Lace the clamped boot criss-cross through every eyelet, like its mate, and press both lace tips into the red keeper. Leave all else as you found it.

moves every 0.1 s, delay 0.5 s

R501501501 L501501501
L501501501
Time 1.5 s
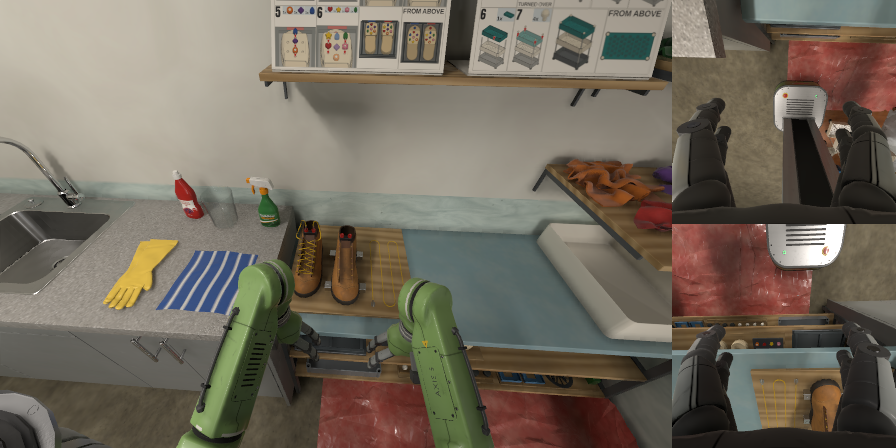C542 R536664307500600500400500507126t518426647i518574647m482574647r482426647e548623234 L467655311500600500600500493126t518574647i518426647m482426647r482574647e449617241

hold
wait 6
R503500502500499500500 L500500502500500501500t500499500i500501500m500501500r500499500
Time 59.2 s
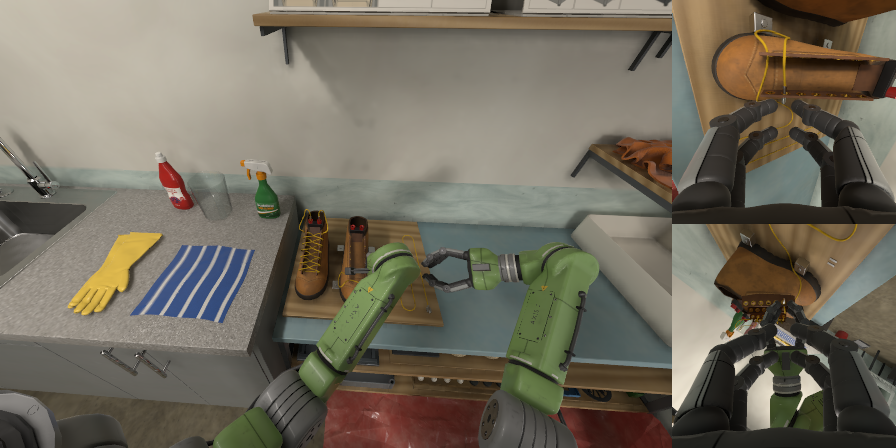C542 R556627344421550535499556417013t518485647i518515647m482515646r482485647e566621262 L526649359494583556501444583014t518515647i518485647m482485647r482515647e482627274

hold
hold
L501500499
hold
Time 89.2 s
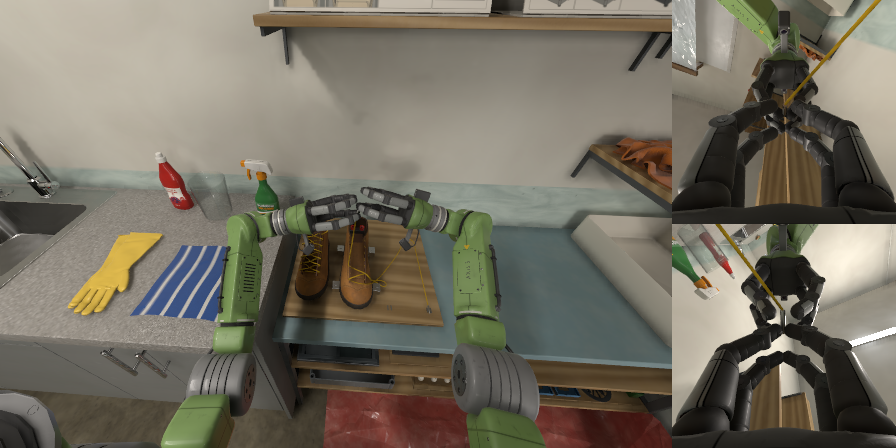C542 R513585361403478514496459409001t518491646i518508646m482504647r482493646e558612278 L506589359597478506504541591014t518515647i518485646m482486646r482515646e448629283

Lt500496500i500505500m500504500r500496500
Lt500496500i500505500m500504500r500496500
Lt500497500i500505500m500504500r500496500
Lt500501500i500500499m500504500r500496500
Li500500499m500504500r500496500
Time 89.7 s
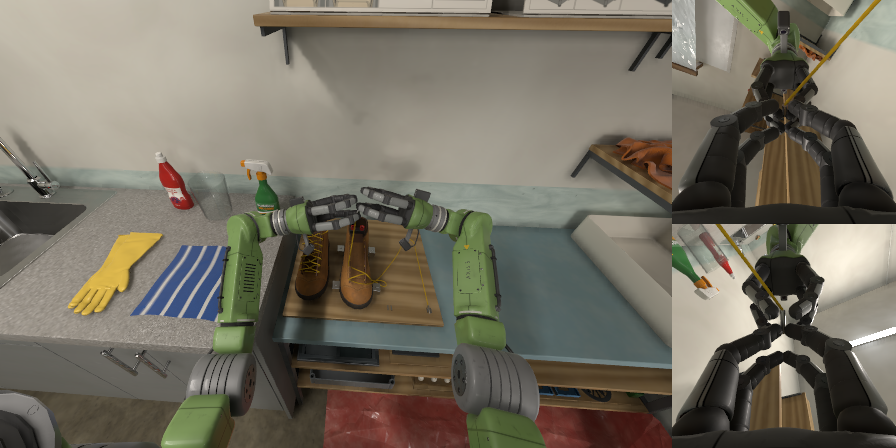C542 R513585361403478514496459409001t518491646i518508646m482504647r482493646e558612278 L506589360597478506504541591006t518510646i518488646m482488646r482512646e448629283

Lm500504500r500495500
Lm500505500r500495500
Lt500499500m500506500r500494500
Lm500503499r500497499
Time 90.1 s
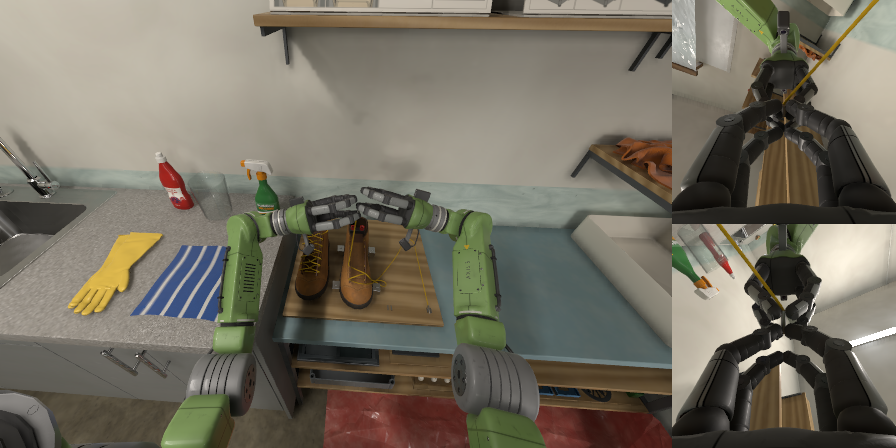C542 R513585361403478514496459409001t518491646i518508646m482504647r482493646e558612278 L506589360597478506504541591003t518510647i518490647m482493646r482507647e448629283

Lt500495498i500506498m500508496r500492496
Lt500494497i500508497m500511494r500489494
Lt500493497i500509496r500488494
Li500508497
hold
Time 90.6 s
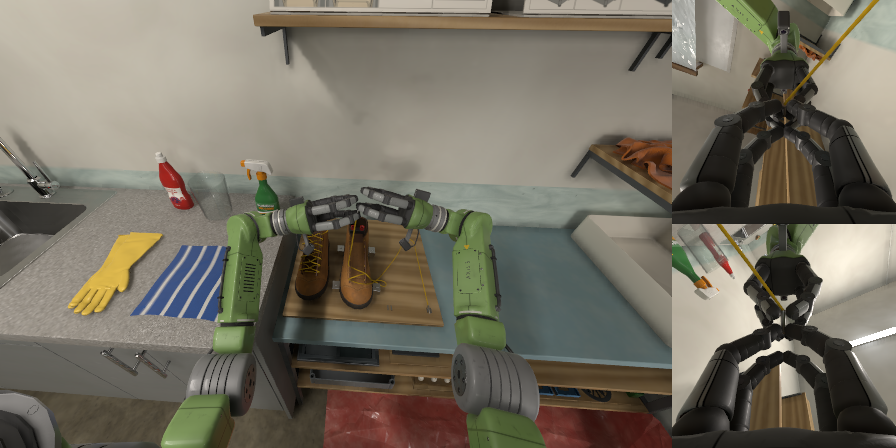C542 R513585361403478514496459409001t518491646i518508646m482504647r482493646e558612278 L506589360597478506504541591004t518510647i518490646m482494648r482506649e448629283

hold
Rt500503499i500496499m500495498r500505498
Rt500499500i500499500m500499500r500501500
Ri500501500m500501500r500499500
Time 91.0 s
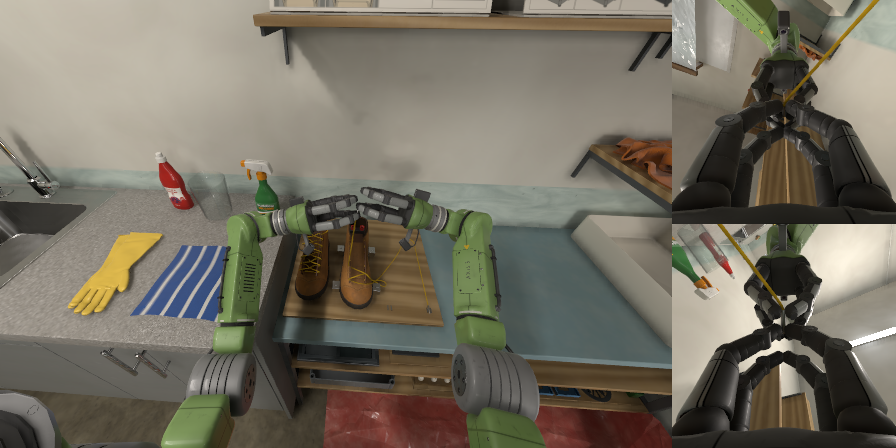C542 R513585361403478514496459409001t518491646i518508646m482504647r482493646e558612278 L506589360597478506504541591001t518508646i518491646m482494647r482506647e448629283

Rt500498500i500502500m500502500r500498500
Rm500502499r500498499
Rt500497500i500503500m500503500r500497500
Rt500496500i500505500m500508500r500495500
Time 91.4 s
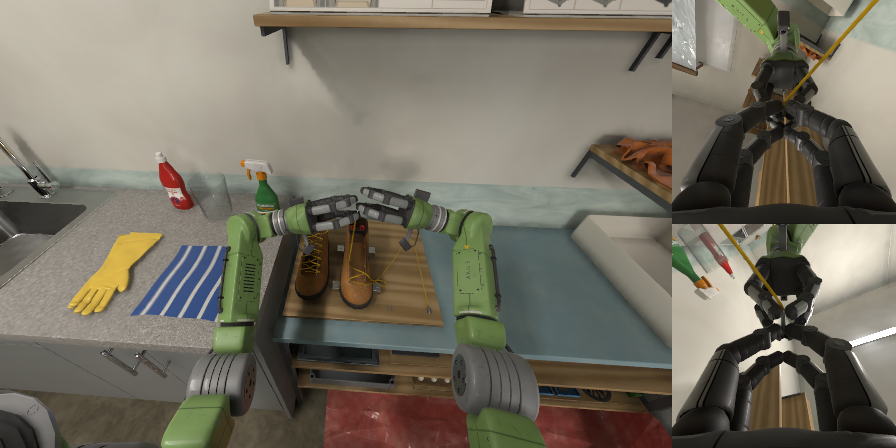C542 R513585361403478514496459409002t518491646i518509646m482505647r482492646e558612278 L506589360597478506504541591001t518508646i518491646m482494647r482505647e448629283

Rt500497500i500504500m500508500
hold
Rr500498500
hold
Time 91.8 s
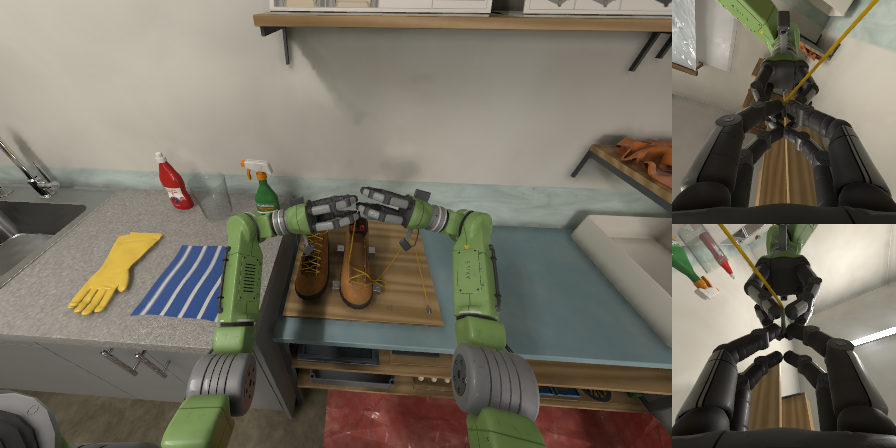C542 R513585361403478514496459409007t518488646i518511646m482507647r482490646e558612278 L506589360597478506504541591001t518508646i518491646m482494647r482505647e448629283

hold
R510503497 L500508501504500506500t500492497i500512495m500514493r500485493
R519507495501500499500 L498517504508499512500t500491496i500513494m500515492r500484492
R525511495505500496500 L497521505510498515500
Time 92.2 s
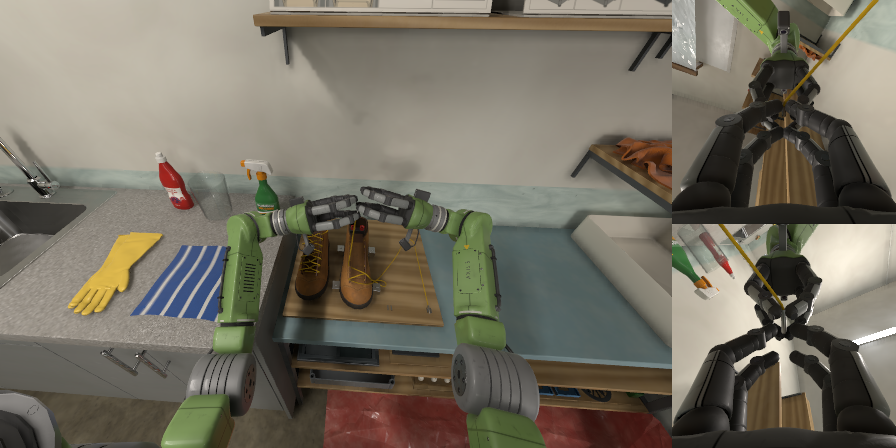C542 R513585361403478514496459409013t518485646i518515646m482515647r482486646e558612278 L506589360597478506504541591001t518508646i518491646m482494647r482505647e448629283

R525514495509500492500 L498523505510498516500
R523516495511501489500 L497522506510498516500
R521516495512501487500 L497523506510498516500
R519515495513500487500 L497523505511498516500
R519515496513500487500 L497522505511498517500
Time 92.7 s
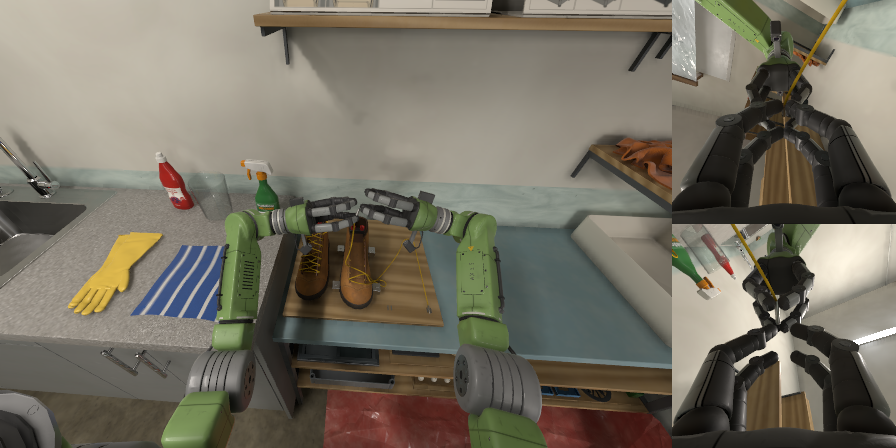C542 R518587360403479514495460409013t518485646i518515646m482515647r482485646e560612278 L505594361599489506499534594001t518508646i518491646m482495647r482505647e447628285

R518515496513501486500 L497522505510498517500
R519515496513501486500 L498522505510498516500
R519515495513500487500 L498523505511499516500
R518515495512500487500 L498522505511499516500
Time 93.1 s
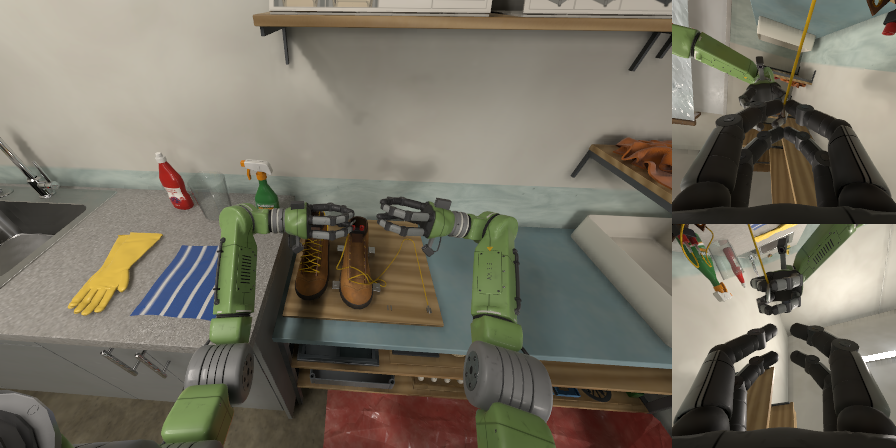C542 R527594358401493513489477403013t518485646i518515646m482515647r482485646e564611279 L503604364599510508490518598001t518508646i518491646m482494647r482505647e446626287

R518516495512501487500 L498522505511498516500
R519516495513501487500 L499522504510498516500
R518516495513501487500 L501520503510498516500
R518516495513501486500 L503518502511498517500
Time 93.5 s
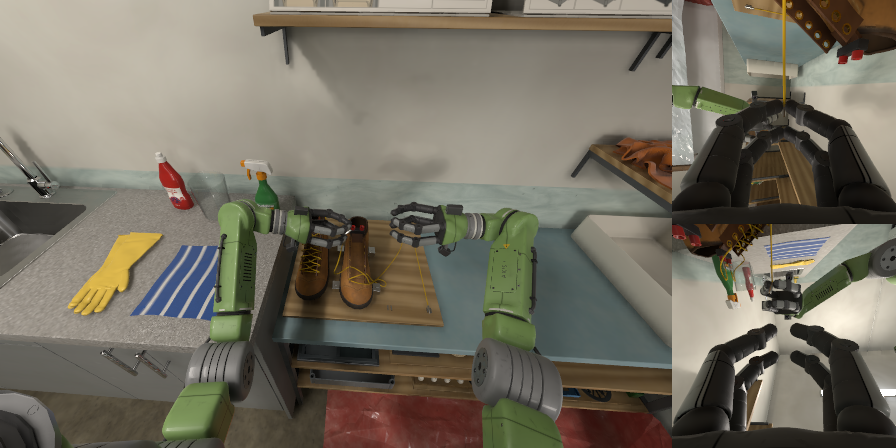C542 R534601357402511515485498401013t518485646i518515646m482515647r482485646e567611279 L502615367594531514486499599001t518508646i518491646m482494647r482505647e447626287

R518516495513500486500 L505517500511498517500
R518515495513500487500 L507517499511498516500
R518516495512501487500 L508516500511498515500
R518516495512501487500 L510515499510498516500
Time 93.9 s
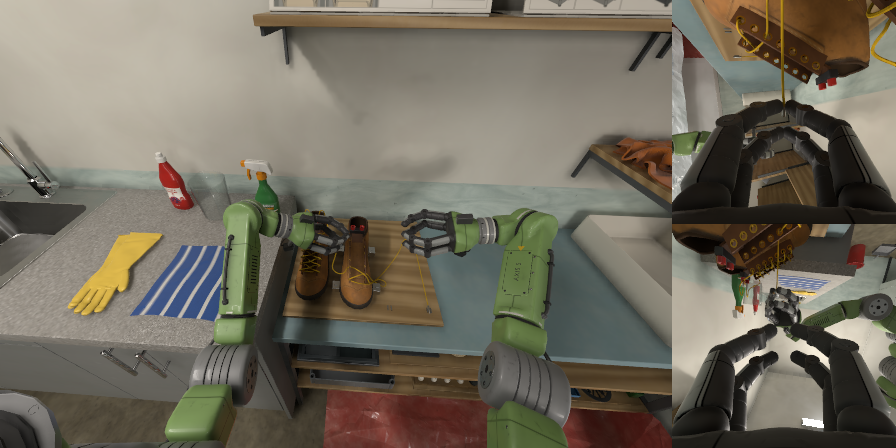C542 R542608355405526519486520403013t518485646i518515646m482515647r482485646e569613276 L500625369584549522486480597000t518508646i518491646m482494647r482505647e449628286

R517515495512501488500 L515514498510497516500
R515514496511500489500 L520514497510498514500
R510509497507500493500 L524510497508499511500
L526507497505499507500
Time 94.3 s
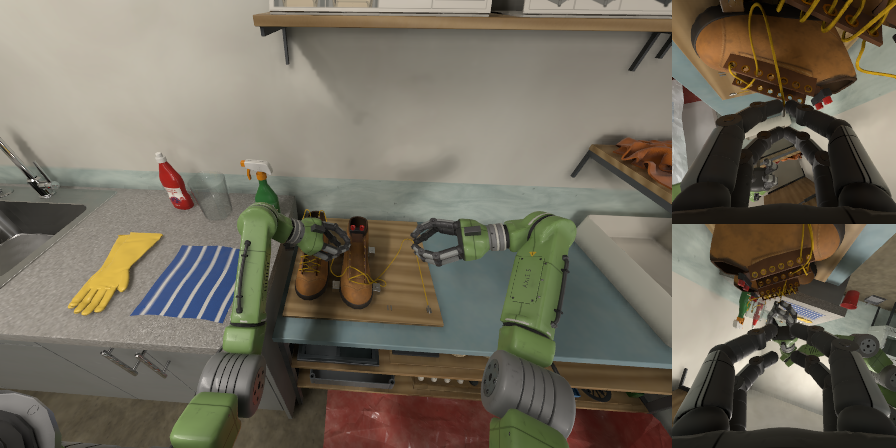C542 R550616354414542528492542410013t518485646i518515646m482515647r482485646e570616273 L502633371568564535492459591000t518508646i518491646m482494647r482505647e453631282

L521509497502499504500
L513513497501499502500
L507515498
L503515499
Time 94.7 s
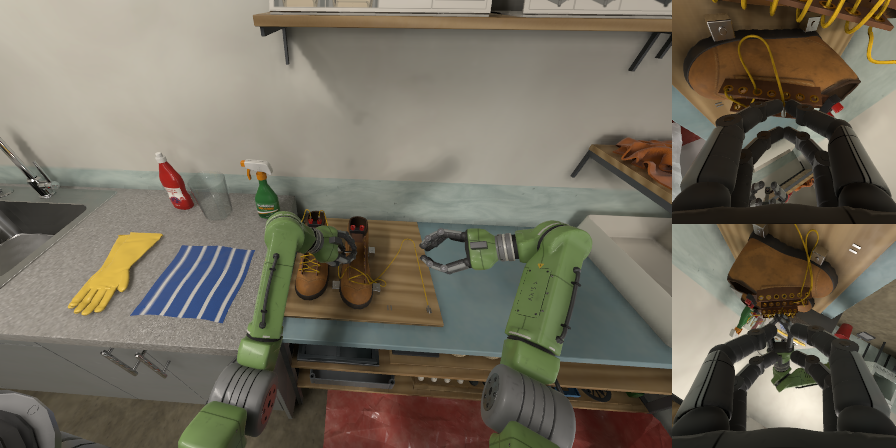C542 R556621353421550535499556417013t518485646i518515646m482515647r482485646e569620270 L509639370553571546499446584000t518508646i518491646m482494647r482505647e459634278

L501509499
hold
hold
hold
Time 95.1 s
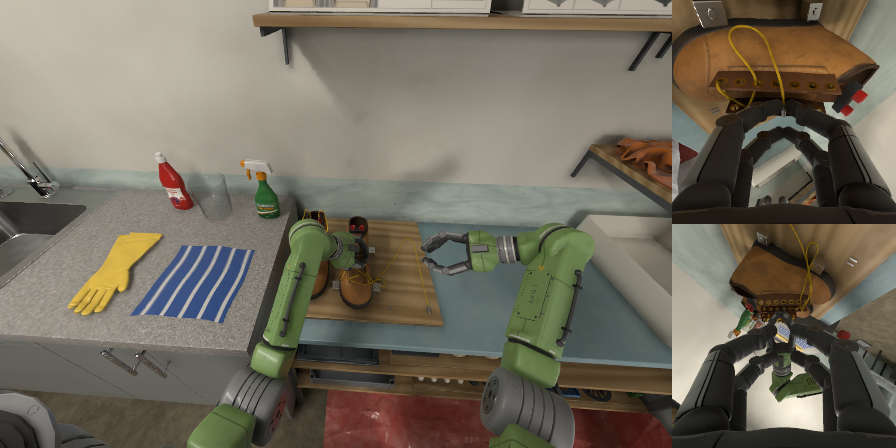C542 R556622353421550535499556417013t518485646i518515646m482515647r482485646e569620270 L515643370550572548500444583000t518508646i518491646m482494647r482505647e461635276

hold
hold
hold
L503500500
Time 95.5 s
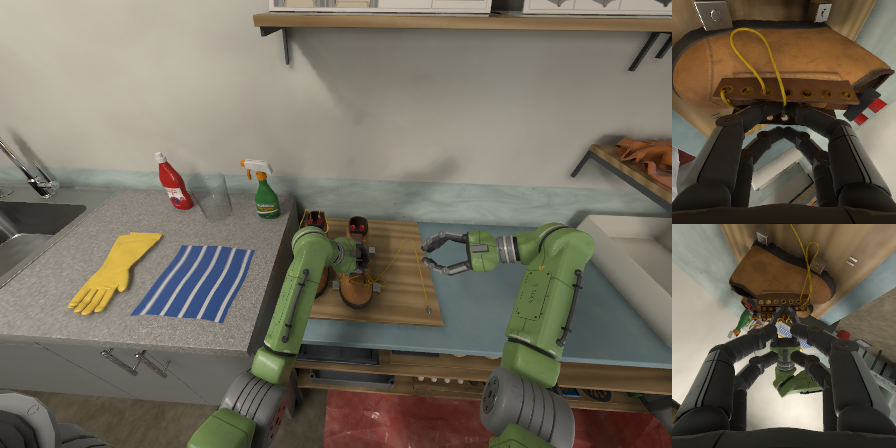C542 R556621353421550535499556417013t518485646i518515646m482515647r482485646e569620270 L515646370550572548500444583000t518508646i518491646m482494647r482505647e461636275

L505501501
L506501501500501499500
L506501500501501498500
L506501499501500500500
L506501498500498502500
L506501499500497503500
L507501499501497504500
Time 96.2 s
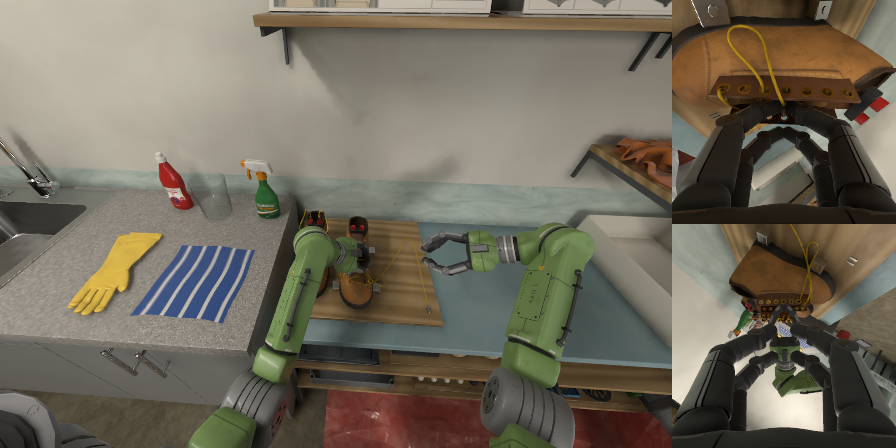C542 R556621353421550535499556417013t518485646i518515646m482515647r482485646e569620270 L516646370551572548500444583000t518508646i518491646m482494647r482505647e462636276

L506501500501496505500
L506501499500496504500
L504501499500498503500
hold
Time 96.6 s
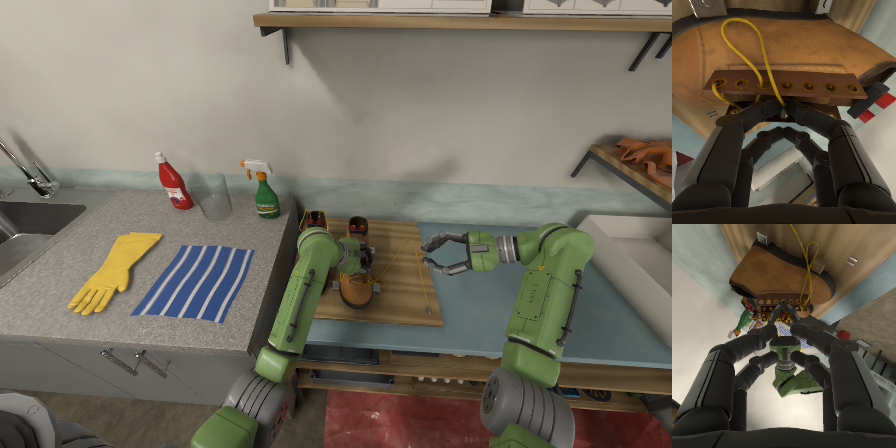C542 R556621353421550535499556417013t518485646i518515646m482515647r482485646e569620270 L519647370549572549500444583000t518508646i518491646m482494647r482505647e463636276

hold
hold
hold
L501501500
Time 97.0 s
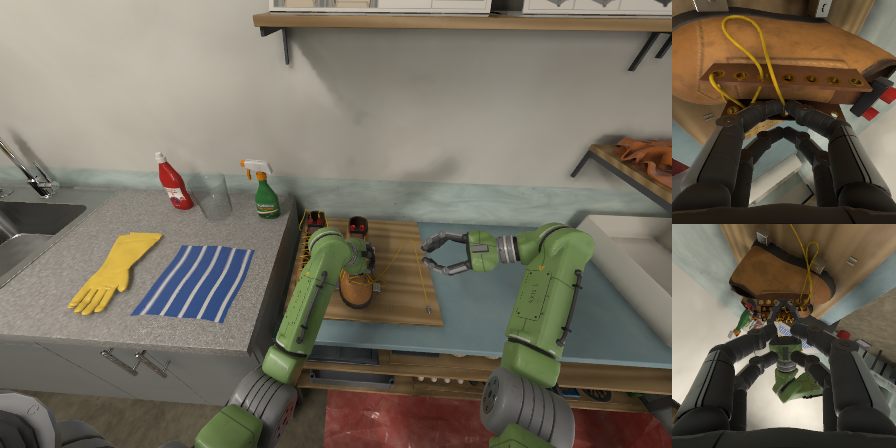C542 R556621353421550535499556417013t518485646i518515646m482515647r482485646e569620270 L520647370542575552499444583000t518508646i518491646m482494647r482505647e465635276

L501502500
hold
hold
hold
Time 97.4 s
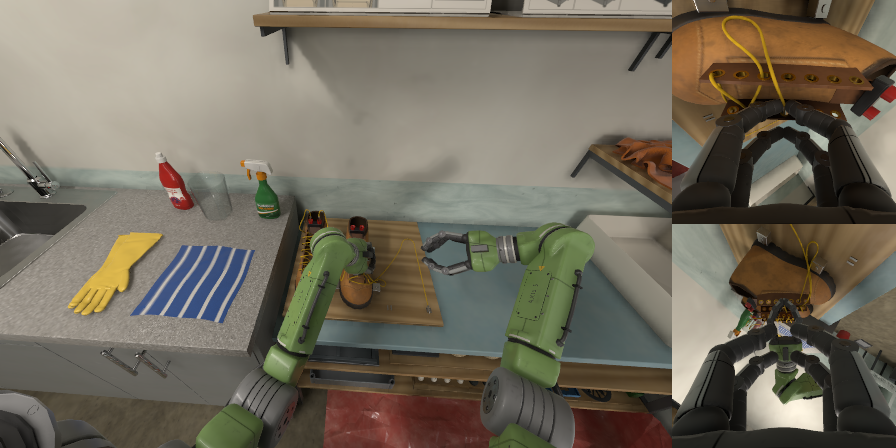C542 R556621353421550535499556417013t518485646i518515646m482515647r482485646e569620270 L520647370542575552499443582000t518508646i518491646m482494647r482505647e465635276

Lt500493496i500511495m500513493r500486493
Lt500499499i500504498m500504497r500496497
Lt500505500i500496500m500494499r500506499
Lt500506501i500494501m500491500r500510500
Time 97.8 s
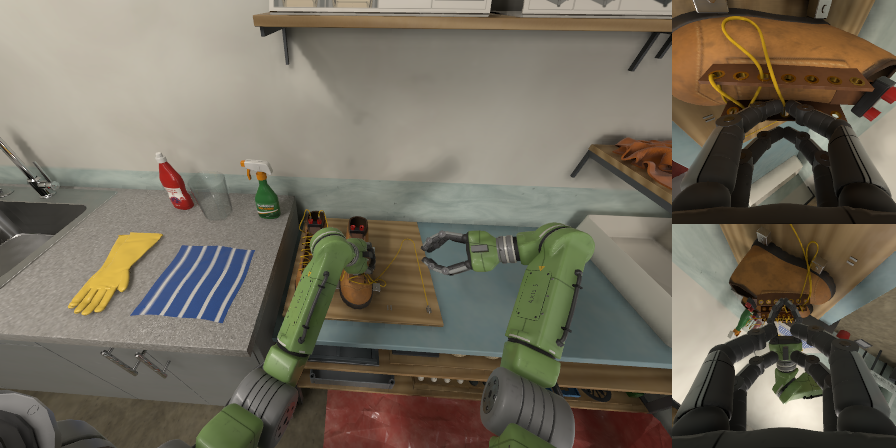C542 R556621353421550535499556417013t518485646i518515646m482515647r482485646e569620270 L520647371542575552499443582000t518508646i518491646m482494647r482505647e465635276

Lt500506500i500493501
hold
Lt500501500i500498500r500502500
hold
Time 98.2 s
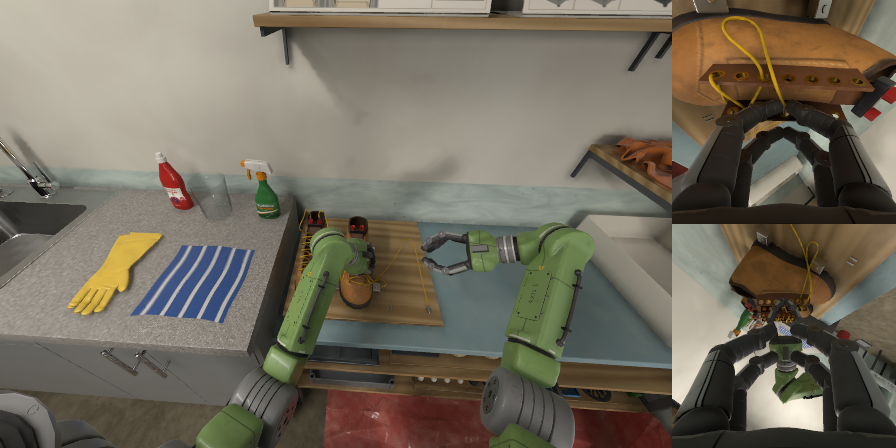C542 R556621353421550535499556417013t518485646i518515646m482515647r482485646e569620270 L520648371542575552499443582003t518510646i518491646m482493646r482506647e465635276

hold
hold
L501493495500497505500
L502487490500494510500
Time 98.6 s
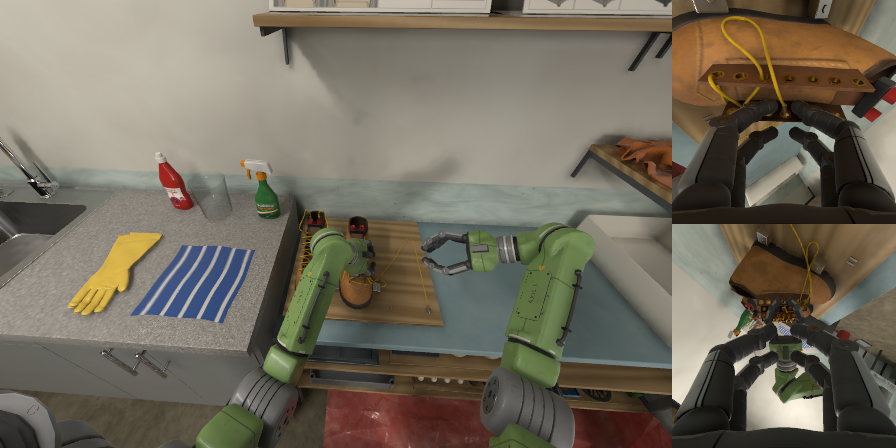C542 R556621353421550535499556417013t518485646i518515646m482515647r482485646e569620270 L520648371542575552499443582014t518515646i518485646m482485647r482515647e465635276

L505486489500492513500
L507489491500491514500
L510494495500491515500
L513499498499491515500
L515502499499490515500
L514502500500491515500
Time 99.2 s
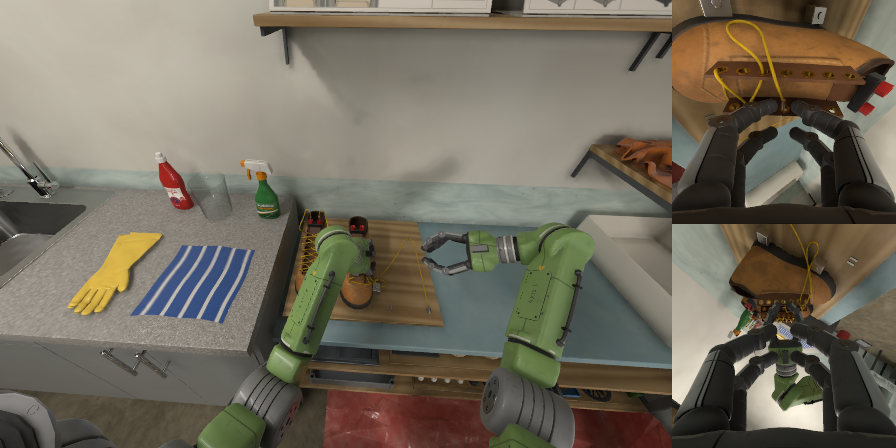C542 R556621353421550535499556417013t518485646i518515646m482515647r482485646e570620270 L520644368532578554500443582014t518515647i518485646m482485647r482515647e470633276

L512504502500493512500
L509508504500494509500
L504512507
L501513507
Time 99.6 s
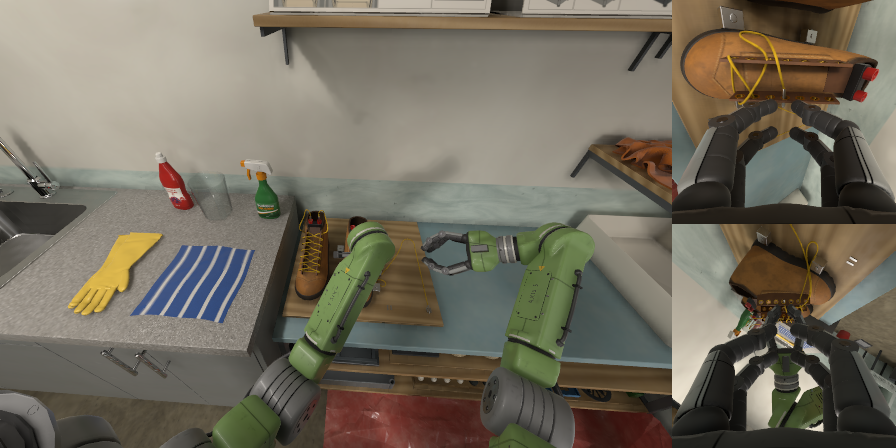C542 R556621353421550535499556417013t518485646i518515646m482515647r482485646e569620270 L523642367507583556501444583014t518515647i518485646m482485647r482515647e480627279

L498511506
L498507504
L499504501500500501500
hold
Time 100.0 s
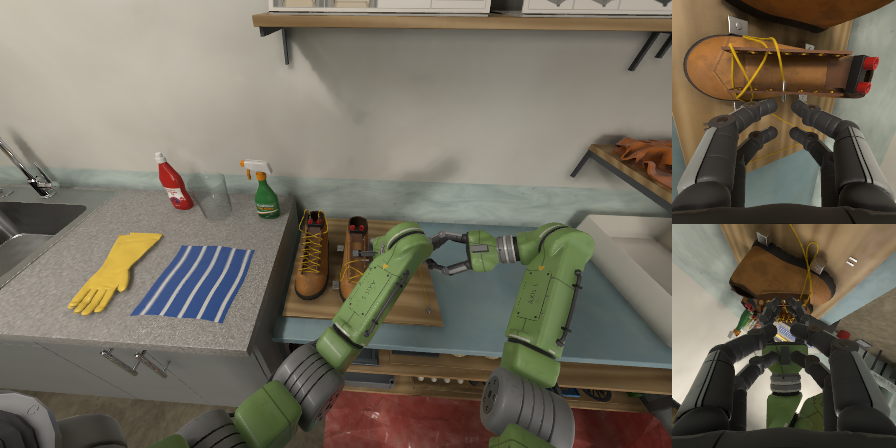C542 R556621353421550535499556417013t518485646i518515646m482515647r482485646e569620270 L527645368488582556501444583014t518515647i518485646m482485647r482515647e487622282

L501501499
hold
hold
hold
